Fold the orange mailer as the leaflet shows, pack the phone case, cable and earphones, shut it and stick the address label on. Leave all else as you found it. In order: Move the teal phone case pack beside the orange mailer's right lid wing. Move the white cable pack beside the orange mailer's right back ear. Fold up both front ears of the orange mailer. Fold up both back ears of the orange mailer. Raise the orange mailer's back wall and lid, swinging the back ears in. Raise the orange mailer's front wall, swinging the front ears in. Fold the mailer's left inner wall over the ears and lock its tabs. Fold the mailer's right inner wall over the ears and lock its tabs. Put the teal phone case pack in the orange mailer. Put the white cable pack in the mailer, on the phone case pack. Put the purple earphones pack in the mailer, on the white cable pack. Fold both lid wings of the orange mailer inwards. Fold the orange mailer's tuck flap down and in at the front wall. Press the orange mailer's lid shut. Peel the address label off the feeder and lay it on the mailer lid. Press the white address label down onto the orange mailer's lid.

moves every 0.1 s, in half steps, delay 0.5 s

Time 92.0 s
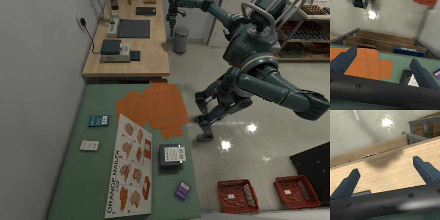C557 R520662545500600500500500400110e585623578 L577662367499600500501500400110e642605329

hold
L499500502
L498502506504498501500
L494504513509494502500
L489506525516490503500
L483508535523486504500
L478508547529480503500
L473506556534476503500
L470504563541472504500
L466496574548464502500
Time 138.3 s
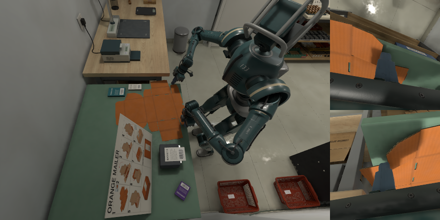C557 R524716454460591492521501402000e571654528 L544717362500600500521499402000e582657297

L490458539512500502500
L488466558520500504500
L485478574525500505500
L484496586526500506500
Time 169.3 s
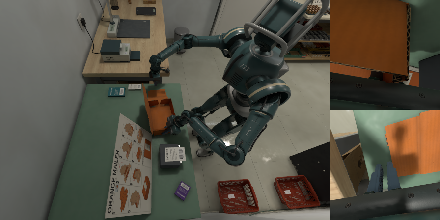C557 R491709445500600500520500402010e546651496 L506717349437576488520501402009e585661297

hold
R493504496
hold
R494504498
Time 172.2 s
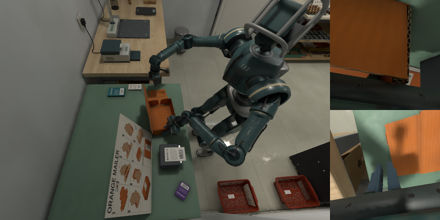C557 R491709445499600500520500402010e546651496 L505717349436576489518501402014e585661297

hold
hold
hold
R492538506500502500500 L500510503496500507491
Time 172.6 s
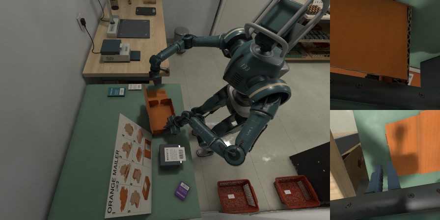C557 R491709445499600500520500402010e546651496 L506717349437577489518501402017e585661297

R488570514 L500510503495500512500
R491570511 L502518504
R496544502500502500500 L505524504498500506500
R502520488 L505526504
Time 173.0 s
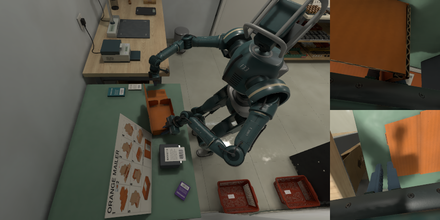C557 R490710445500600500520500402010e545651496 L504717349437577490518501402017e585661297

R503504481
R503490479494498498500
R500474484487498497500
R500460484477500496500
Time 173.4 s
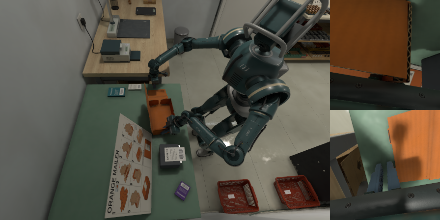C557 R488721447500600500519500402010e546656493 L504716349434575488518500402009e585662297

R503454479470500495500
R505454470460498492500
R507458458452498491500
R510480448455500491500e511514512
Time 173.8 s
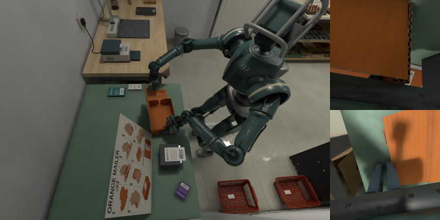C557 R489720445500600498518498402009e546656494 L504716349434574488518500402009e585662298

R511506441464500493500
R511530441476500498500
R506532450488502505514
R501502459492512522500
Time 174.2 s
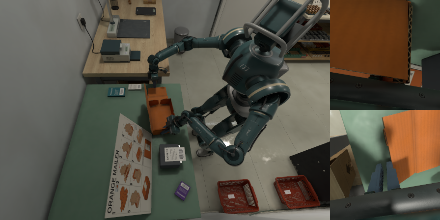C557 R489711441505597475517475405009e549656499 L504716349434574487518500402009e585662298

R497470461492520538528
R497452461488526548500
R496452452487528549526
R498466443484528547500
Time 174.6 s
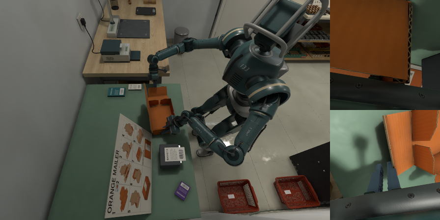C557 R491713432507589455516455412010e550661498 L504716349434574487519500402009e585662298

R499480439483526541512
R503496434487520534500
R503502434492516528505
R505504441506510518500
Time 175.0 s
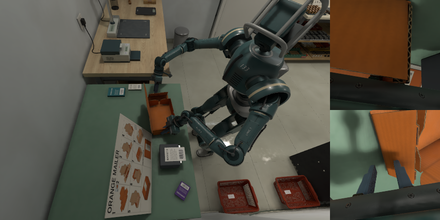C557 R491706423475583450516453413046e556663507 L504716349434574487519500402009e585662298

R506502450519504508494
R502506460532500506500e467490440
R502516470539500507489e465484439
R500532484543500508500
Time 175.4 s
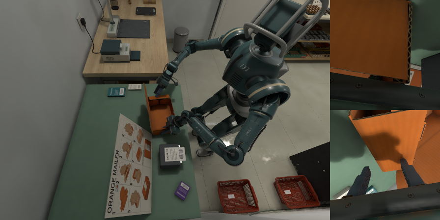C557 R492702410446567449516449416066e559672503 L504716349434574487519500402009e585662298

R500546497542500507486
R498552506536498504500
R499550507528498501480
R498538509521498500500
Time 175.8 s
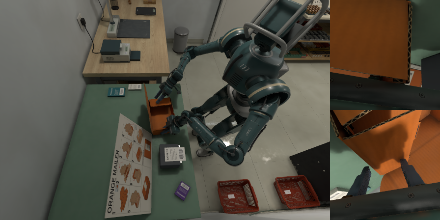C557 R494703400439569461517463409057e553671490 L504716349434574487519500402009e585662298

R498530509513498498490
R498518509504498498490
R499510510500498497474
R498506512500500497500
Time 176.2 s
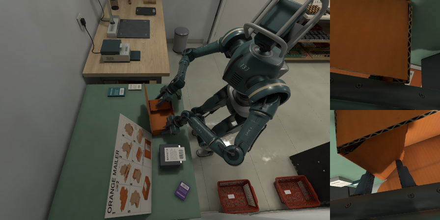C557 R493710401434573482518492402039e550671482 L504716349434574487519500402009e585662298

R498504512
R497504510
R496506507506500500491
R498514506
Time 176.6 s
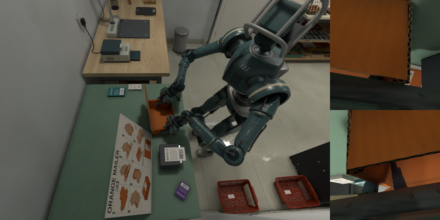C557 R493713403433573487518500402022e551671482 L504716349434574487519500402009e585662298

R497524503506500500495
R497534503
R497542503
R499544504
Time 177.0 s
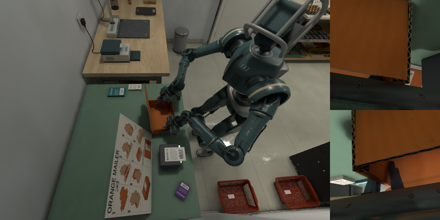C557 R493712404434574486518498402015e551671484 L504716349434574487518500402009e585662298

R499544504504500493500
hold
hold
hold
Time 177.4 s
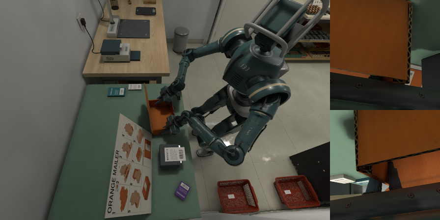C557 R493712404432572487518499402013e551672484 L504716349434574487518500402009e585662298

hold
hold
hold
hold
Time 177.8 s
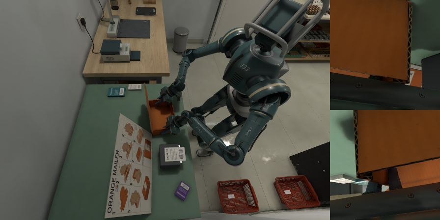C557 R493713404432572487518499402013e551672484 L504716349434574487518500402009e585662298

R500510500501500496495e496492499
R500498500501500496495
R500494500501500496495
R498496499500498497508
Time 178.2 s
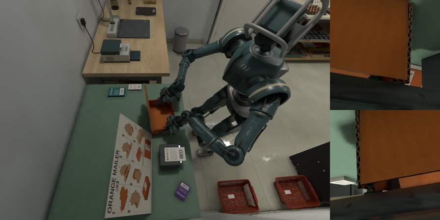C557 R493715405433573488518500402010e551672483 L504716349434574487518500402009e585662298

R498508499500498497500
R498520499
R497528497
R496536499501500498510
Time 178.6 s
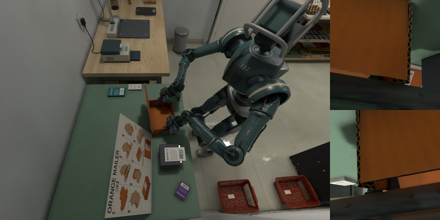C557 R493715405433574488518500402009e551671483 L504716349434574488518500402009e585662297

R496534499501500498506
R494532500500500500500
R494534500
R493536499
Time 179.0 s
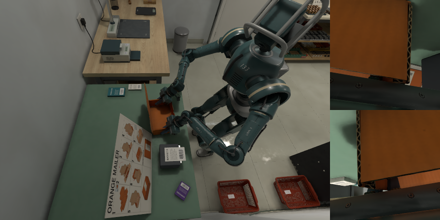C557 R493715405434574488518500402010e551671483 L504716349434574487518500402009e585662298

R492536501
R492532501502502504508 L505524504500500503515
R493510502 L505514504
R497488503 L502500504
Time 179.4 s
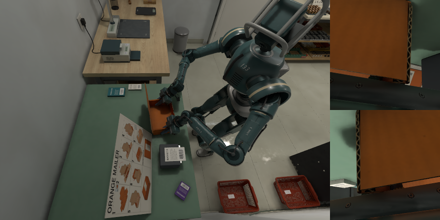C557 R493716404435575487519499402016e551672483 L504716349434574487518500402009e585662298

R503474503 L505488504
R510470503 L506478502
R510482503 L504482501
R503494503
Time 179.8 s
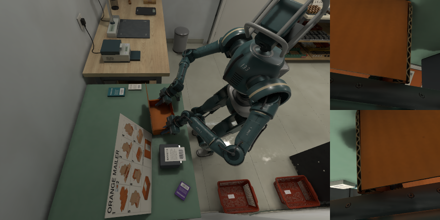C557 R493717404436576487519499402021e551672483 L504716349435575488518500402014e585662298

hold
hold
hold
hold
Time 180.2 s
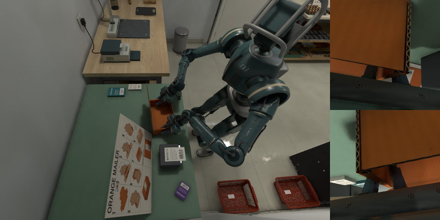C557 R495712405434575488518500402024e551671484 L505713349434574488518500402024e585661297

R503500500
R506500500 L502500501
hold
hold
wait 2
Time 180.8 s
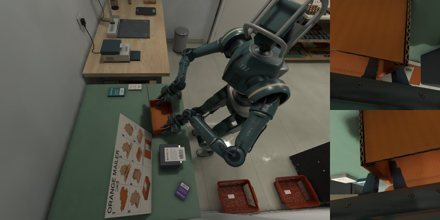C557 R495712405434574488518500402024e551671484 L505713350433573487518500402024e585661297

R502500504 L500502503500502500500 B501500502
R502500510500502500500e498494509 L499502507 B502499505
R504500514500504500500 L500502513500504500500 B503499508
R507500519500504500500 L499500517500504500500 B504499510
R510500522500504500500 L497500521500506500500 B505498513
R511502528500506500500 L498500524500506500500e487498510 B505498515
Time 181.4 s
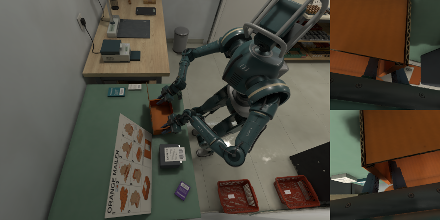C557 R495711405434574488518500402024e551671485 L505713350433573488518500402024e586661297

R511502530500508500500 L498500530500506500500 B506498518
R513502534500508500500 L500500531500508500500 B507497520
R516500534500508500500 L498502533500510500500 B508497521
R516500540500510500500 L499502536500510500500 B509497522
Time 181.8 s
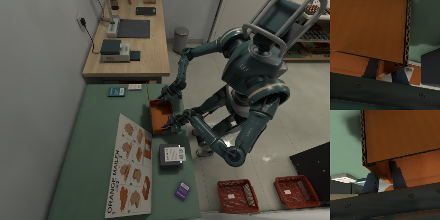C557 R495711405434574488518500402024e548670486 L505713350433573488518500402024e586662297

R516500540500510500500 L499500536500508500500 B509497523
R516502540501510498500 L499502538500508500500 B509497524
R516502540501510498500 L499500538500510500500 B509497523
R517500538500510500500e506496526 L499500538500510500500 B509497523
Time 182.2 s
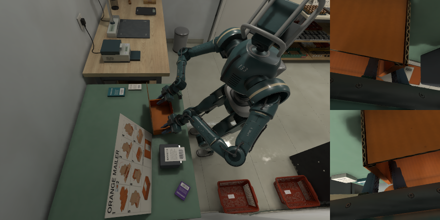C557 R496711405434574488518500402024e542671487 L505713350433573488518500402024e587662297

R516500540500510500500 L499500536500510500500 B508497523
R516500537500508500500 L497500534500508500500 B508497522
R516500534500508500500 L500500531500508500500e485498508 B508497520
R511500530500508500500 L499500528500508500500 B507498518
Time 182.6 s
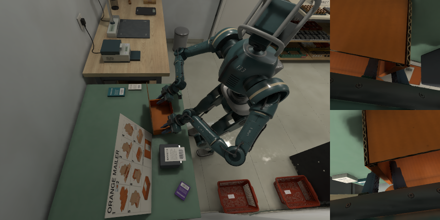C557 R496711405434574488518500402024e536672487 L505713350433573487518500402024e588664298

R511500528500506500500 L498500527500508500500 B506498517
R510500525500506500500 L499500523500506500500 B505498515
R507500519500506500500 L500500518500504500500 B505498512
R505500515 L498500514 B504499509
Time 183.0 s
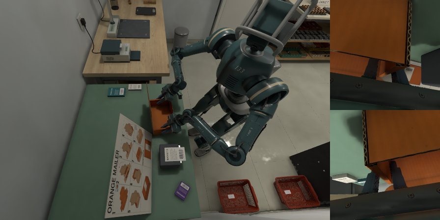C557 R496711405434574488518500402024e529671487 L505713350433573487518500402024e589665299

R504500511 L499502510500502500500 B502499506
B501499503
hold
hold
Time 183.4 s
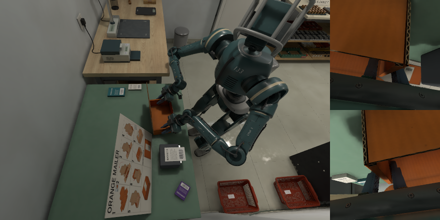C557 R495711405434574488518500402024e525672487 L505713350433573487518499402024e589665299

hold
hold
R512460502 L506478500
R518422510500500500540 L513454500
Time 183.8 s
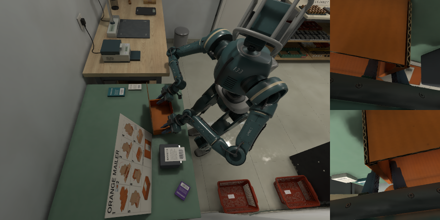C557 R495711405434574488518500402024e523672487 L505713350433573487518499402024e589666299

R504420538501502498540 L516442500501500498500
R483448572501504496540e503454568 L514444502500502497508
R461474601501504493540 L511444499498508493500
R451492613501504493540 L512446495493514489500
R442502614502504491540 L512452489490520484500
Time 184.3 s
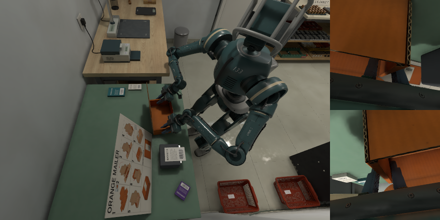C557 R497706405434574487519500402024e522670487 L506710350433573487518500402024e589664298

R430504603502504491540 L512460489488526480500e495450485
R406502567502506491540 L509466487488528480500e496450486
R383502526501506493533 L508470488488528480500
R372502496501504493500 L506472487488528477500
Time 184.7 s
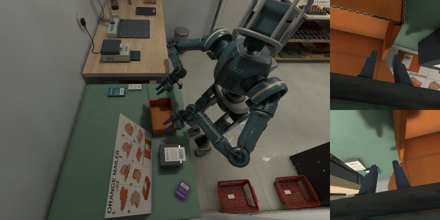C557 R492696422437577489516500401040e526659506 L509698350435576489515498401032e589658295

R371502485501504493500e451508434 L507470485487528478500
R371500479501504493500e446504422 L508468488488530480500
R371500479501504493500e446502412 L509470487488528480500
R375502480501504493500e450498405 L508470488488528480500
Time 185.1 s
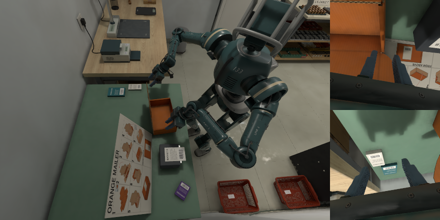C557 R475696440441581492513500401076e530652514 L512690348445583494495489401032e588648292

R382506481501504493500 L506472490488526480500
R402536482501504496500 L506472490488526480500
R431570486503502497500 L508472488488528480500
R462564492 L505478491492520485500
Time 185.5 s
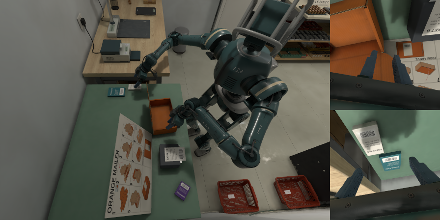C557 R447697437446584494510499400096e520654499 L513683345457590497472484405032e587641292

L503490497
R500506497
hold
hold
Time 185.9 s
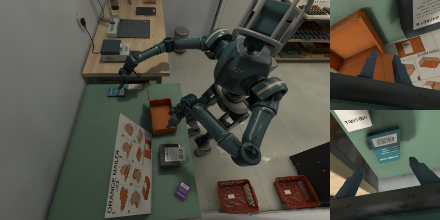C557 R425701434450587496507499400096e513654479 L515677343470595496452482414032e584635293

hold
R500500497
R500498497
R498498499
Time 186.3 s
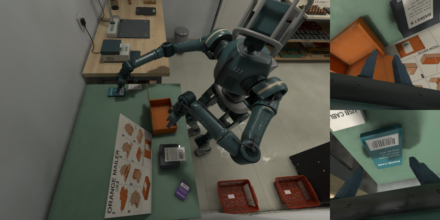C557 R422707433450587497507500400096e512655476 L515675342475597496445482418032e583634294

hold
hold
R498530496500502500496
R497560492
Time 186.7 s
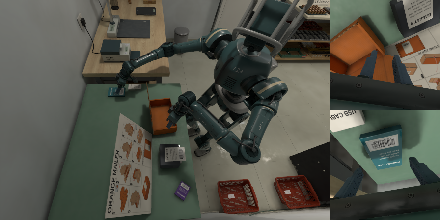C557 R422707433450587497507500400096e512655475 L515675342475597496446482418032e583634294

R500566494500502500496
R500546497500500500496
R500524500500500500496
R500508500500500500496
R500500500500500500496
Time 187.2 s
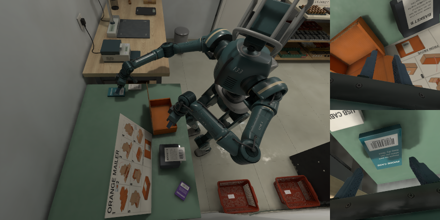C557 R421711432450587497506500400092e513657472 L515675342475597495446482418032e583634294

R500500500500500500496
R500500500500500500496
hold
R500500500500500500496
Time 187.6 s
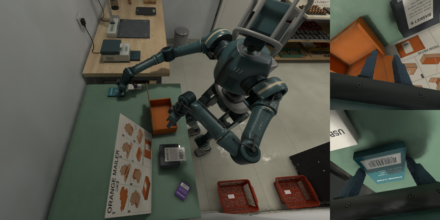C557 R421720432450587497505500400084e513660469 L515675342475597495446482418032e583634294

hold
hold
R500490500
R500446500
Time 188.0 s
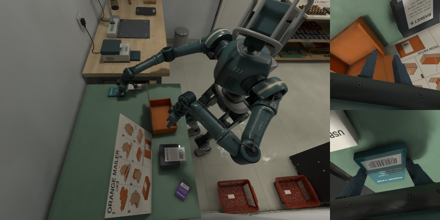C557 R421720432450587497506500400079e513660469 L515675342475597496446482418032e583634294

R502398501500498500506e490460536
R516376503500494500500e491454553
R536388507500488500500e500462568
R568428513500476500500
R598466518498466499500
R618492519498458499500
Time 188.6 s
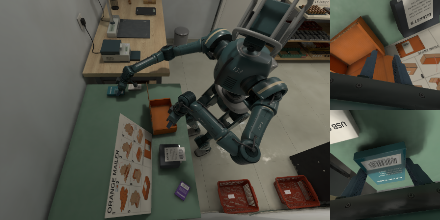C557 R421709432450587497506500400079e512656473 L515675342475597496446482418032e583634294

R627500521500456497500
R629504521500454497500
R631504519500454497500e564474594
R631504519500454497500e566464585
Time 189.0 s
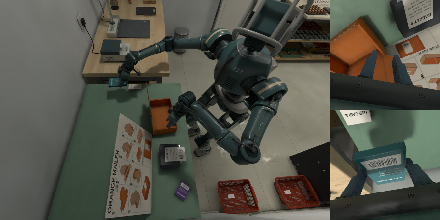C557 R434692434451586489522500402078e516651492 L515675342475597496446482418032e583635294

R629506521500454497500
R631506519498452499500
R627504514498452499500
R608504479501450498500
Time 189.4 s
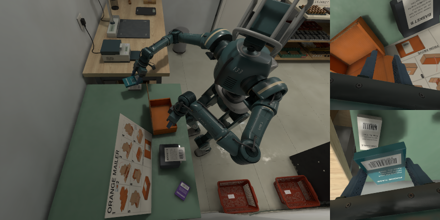C557 R461692439457586474552500414078e528649514 L515675342475597496446482418032e583635294

R580504434501446498500
R547506396498448499500
R522504379498452499500e423556427
R510502372498454499500
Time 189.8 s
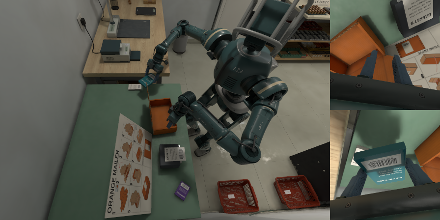C557 R487693443468586461577500436078e543640529 L515675342475597496446482418032e583634294

R507502372500454500500
R508502373500456500500
R508502373499456502500
R509516382497460500500
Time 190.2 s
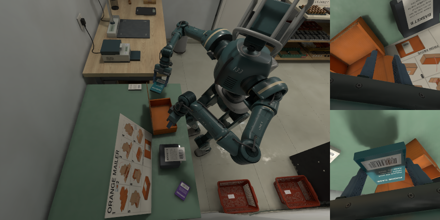C557 R499694424484587453595500468078e534647520 L515675342475597495446482418032e583634294

R507532396498466499500
R505528436500478500500
R501512474
hold
